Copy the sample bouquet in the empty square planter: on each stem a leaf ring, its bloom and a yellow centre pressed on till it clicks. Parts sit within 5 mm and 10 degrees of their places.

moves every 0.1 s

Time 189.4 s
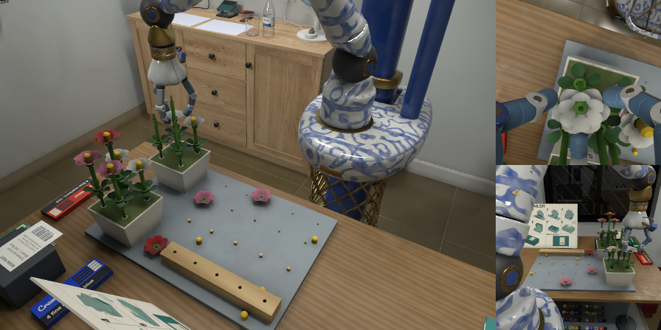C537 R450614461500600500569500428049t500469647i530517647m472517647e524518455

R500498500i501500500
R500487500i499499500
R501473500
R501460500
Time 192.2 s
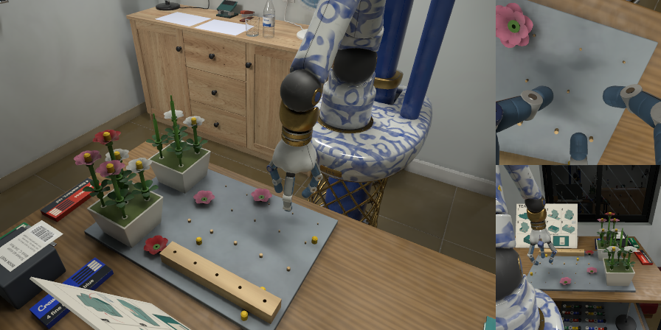C537 R524636402500600501569501428053t500465647i530517647m471518647e557511441

R533527474
R526522479
R518515485
R510508492
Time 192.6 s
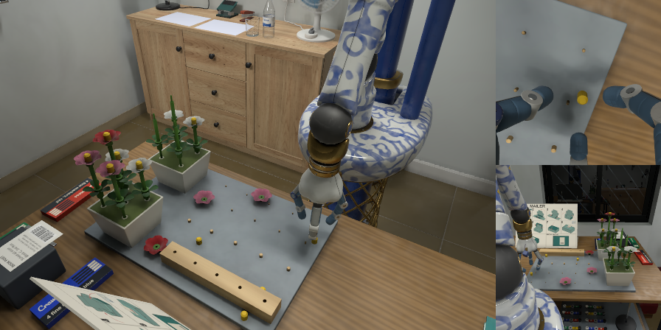C537 R536646392500600501569501427053t500465647i530517647m471518647e560517431

hold
hold
hold
hold
hold
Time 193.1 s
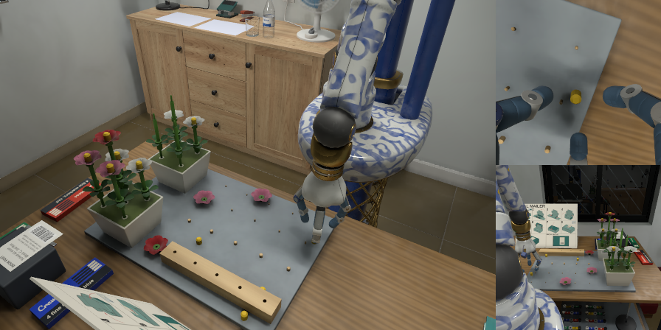C537 R536647392500600500569500428053t500465647i530517647m471518647e560517431

R499502500500503500500t500506500i496498500m504497500
R498504499500507500500
R498508498500510500500t500506500i496498500m504497500
R498512498500511500500t500506500i496498500m505497500
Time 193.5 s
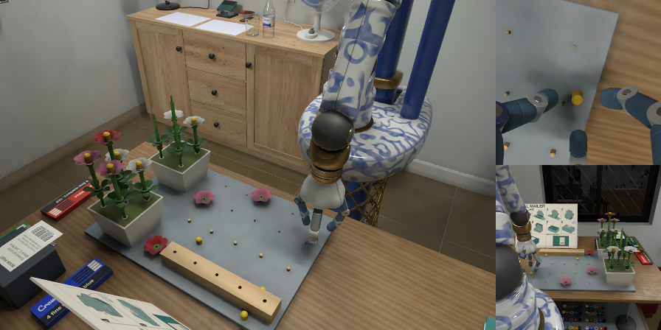C537 R536649391500600500562500421043t500471647i526515647m474515647e560518429

R498515499500508500500t500506500i496498500m505497500
R499515500t500506500i496497500m505497500
R500510500499501500500t500506500i496497500m505497500
Rt500506500i496497500m505497500
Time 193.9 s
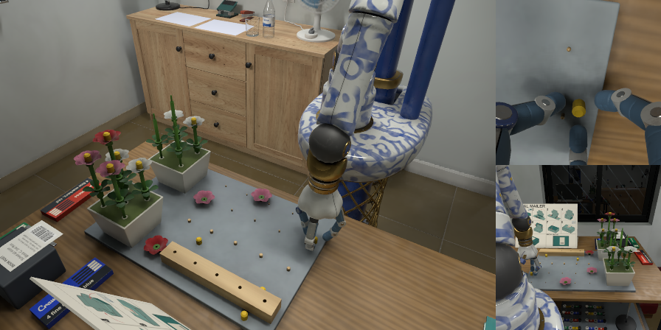C537 R535655391500600500556500417031t500478647i522512647m480512647e559522425

Rt500506500i496498500m505497500
Rt500506500i495498500m505497500
Rt500506500i495498500m505497500
Rt500506500i496498500m505497500
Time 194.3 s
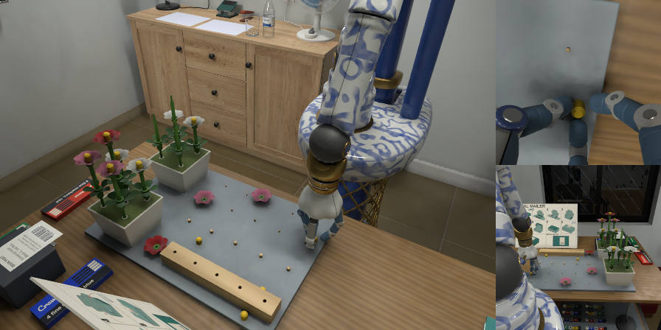C537 R535655391500600500556500417019t500485647i517510647m485509647e558522425

Rt500506500i496497500m505497500
Rt500506500i496497500m505497500
Ri495497500m505497500
Rt500503498i497498498m504498498
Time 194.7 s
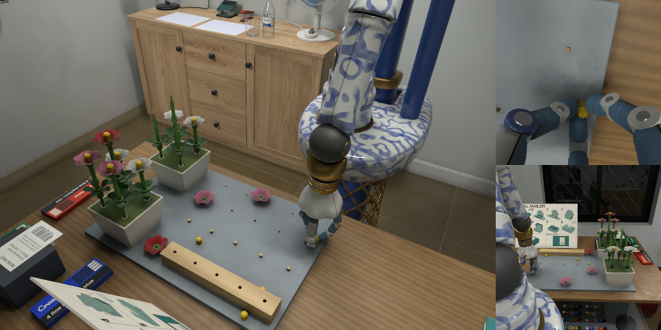C537 R535655391500600500556500417009t500491648i514508648m489506648e558522425

Rm504498497
hold
hold
hold
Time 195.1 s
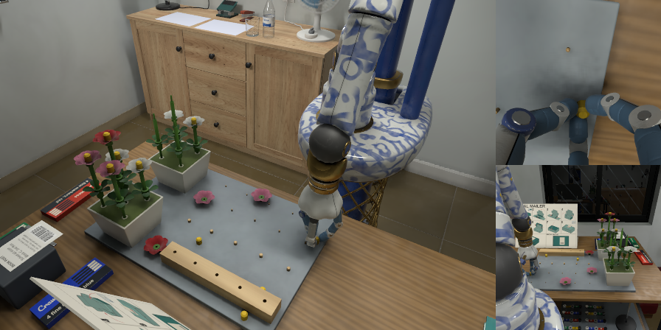C537 R535655391500600500556500417009t500491647i514508647m489506647e558522425

R500487500
R499473501
R495462505e510481525
R489455508501501500500
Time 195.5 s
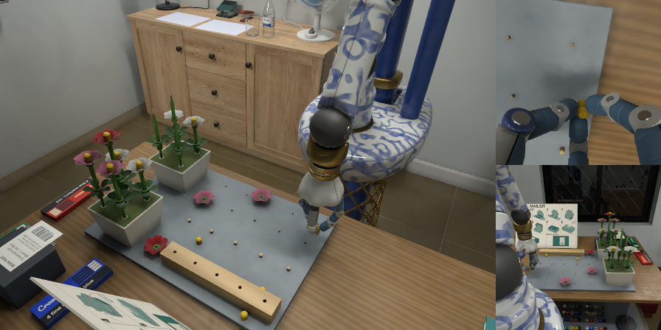C537 R534644392500600499556499417009t500491647i514508647m489506647e561516432

R481455514501503500500
R473461521501504500500
R466469526501504500500
R463475528501504500500
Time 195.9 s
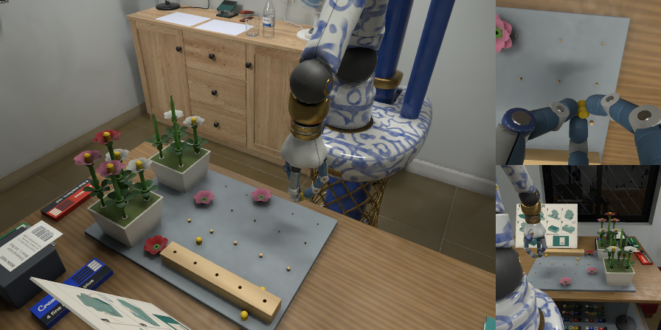C537 R524627400500600500552499414009t500491647i514508647m489506647e560508447

R462477530501504500500
R462478530500504500500
R462479530501504501500
R462479531501505501500
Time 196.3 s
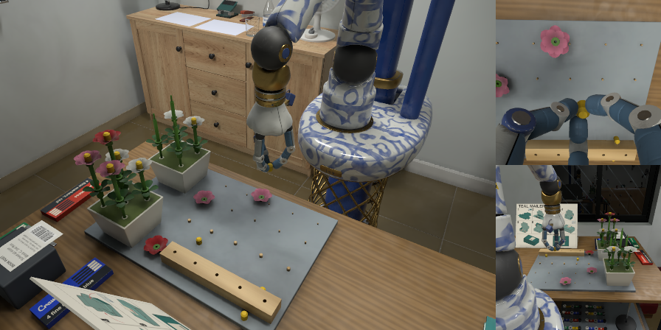C537 R507617413501600499546499411009t500491647i514508647m489506647e557506456

R462479530501505500500
R462479531501504500500
R462479530501504500500
R462479530501505501500
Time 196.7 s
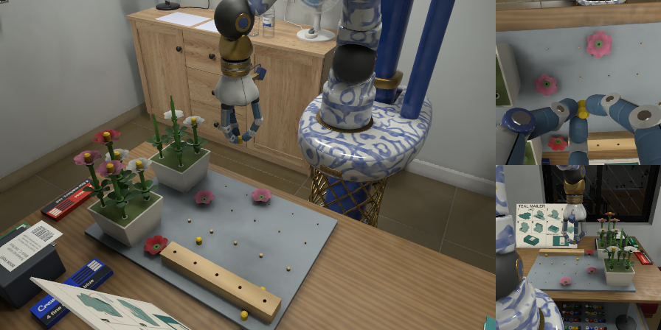C537 R491608427501600500540499408009t500491647i514508647m489506647e553505460

R462479530501505501500
R462479530500504500500i496499499e488504494
R462479530500504500500e486506491
R463479530501504501500
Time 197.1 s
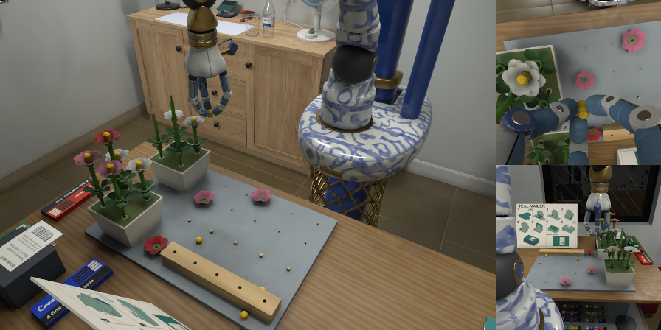C537 R474598440501600499534499406009t500491647i514509647m489506647e548507458

R464480529501504501500
R466482527501504500500
R470485523500504500500
R473489521500503501500
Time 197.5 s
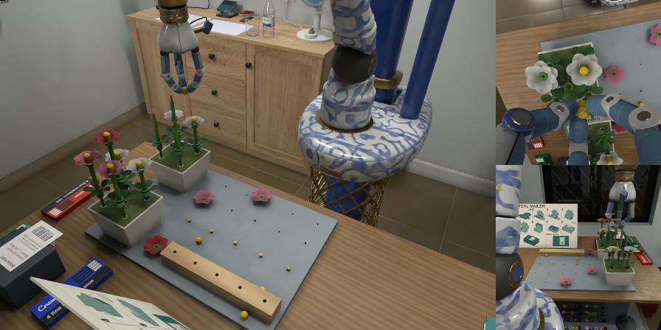C537 R461591451501600500529500404009t500491647i514509647m489506647e538511456

R475496521500503501500
R477504519500503500500
R483517513
R491529507
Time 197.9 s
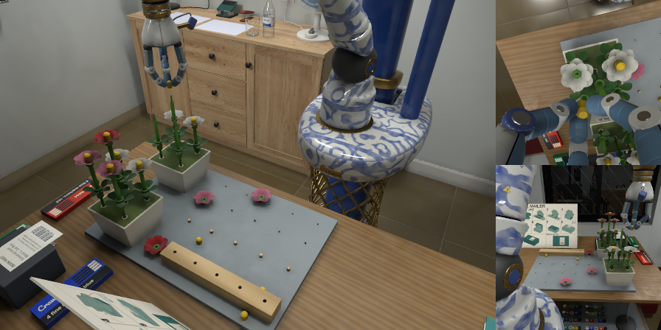C537 R449592460501600500525499403009t500491647i514509647m489506647e528515455

R497530502
R500525500
R501514500
hold
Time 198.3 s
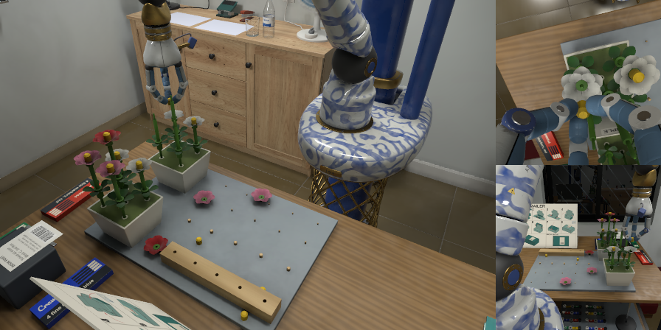C537 R448603461501600500524500403009t500491647i514509647m489506647e526517453

hold
hold
R504505504
R507511508t500502499i497497498m503499498e502499498
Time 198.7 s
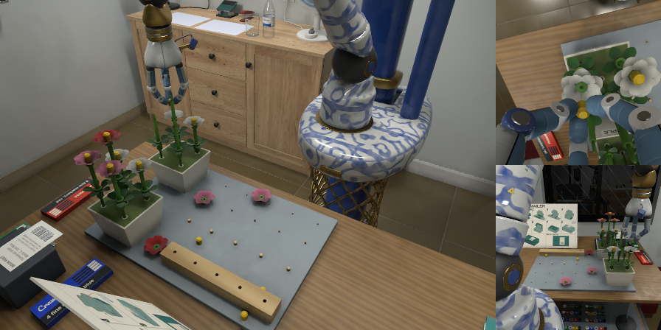C537 R449604462501600500524500403009t500491647i514509647m489506647e526517454

R503514505
R499515498
R498511497
R498506498
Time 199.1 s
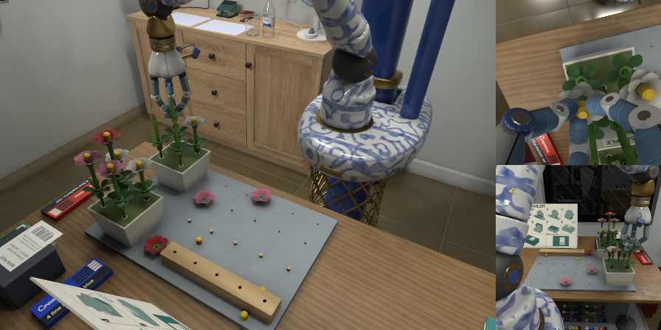C537 R450610462501600500524500403009t500491647i514508647m489507647e525518452

R498504498
R498503498
R499502499
R500501500
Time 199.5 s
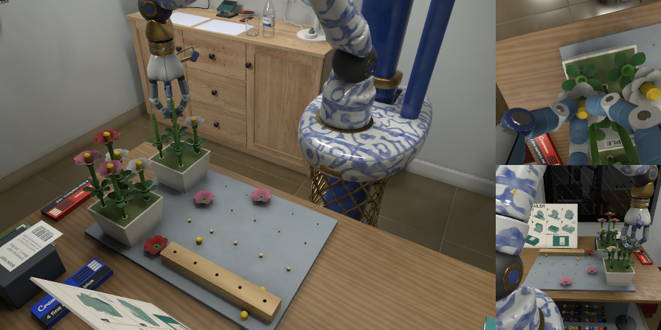C537 R449611462501600500524500403009t500491647i514508647m489507647e524519452

R501501500
R501500501
hold
hold
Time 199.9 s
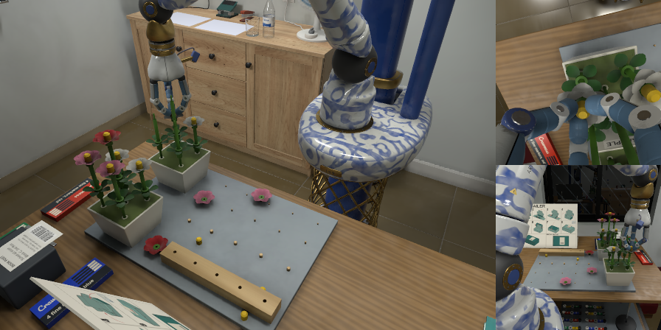C537 R449611462500600500524500403009t500491647i514508647m489507647e524519452

hold
Rt500501499i498499499m502499499
R500501500t500499500i499500500m501500500
Ri501500500m499501500
Rt500498500i502501500m498501500
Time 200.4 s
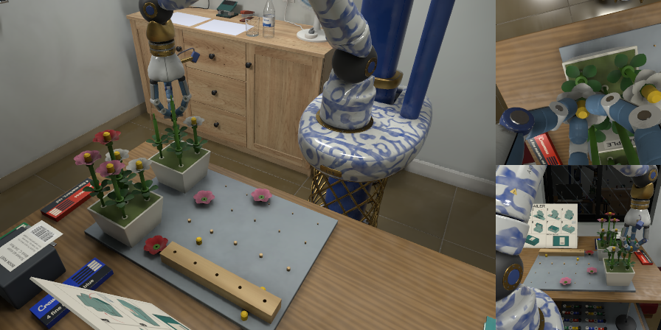C537 R449612462500600500524500403011t500490647i515508647m489507647e524519452

Rt500498500i502501500m498501500
Rt500497500i503502500m497502500
Rt500493500i503502500m497502500
R501499499i501501500
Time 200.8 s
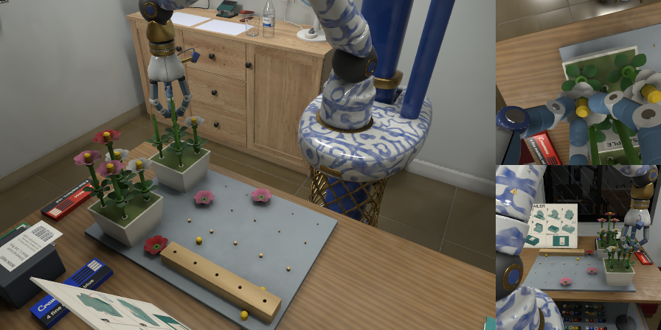C537 R449612462500600500524500403018t500486647i518510647m486509647e524519452

R502493498i499500500
R502488497i498499500
R502491498i498499500
hold
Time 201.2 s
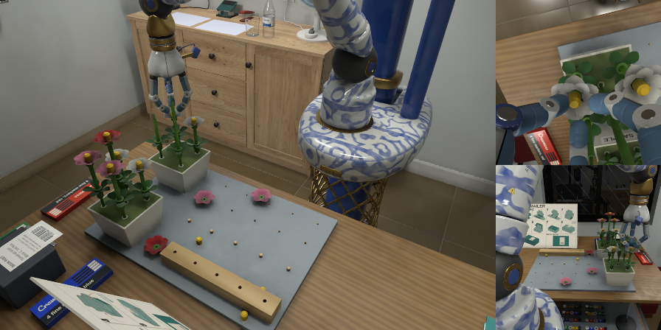C537 R450608461500600500524500403021t500482647i517510647m485509647e526518452

hold
hold
R499500501t500506500i495497500m504497500
R499500502
R499501502t500506500i495497500m505497500
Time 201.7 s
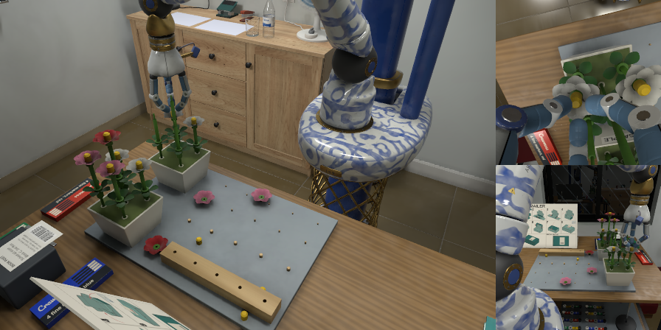C537 R450608461500600500524500403013t500486647i513507647m487508647e525518452

R500501502t500505500i495497500m505497500
Rt500506497i493496496m507496496
R500500501t500502500i498499500m502499500
R499503501
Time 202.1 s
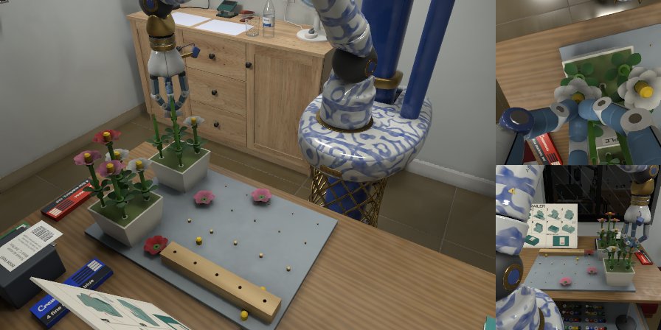C537 R450609462500600500524500403001t500491646i507504645m492504645e525518452

R499506500t500499501
R500508500
R500508500
R500509500m501500500
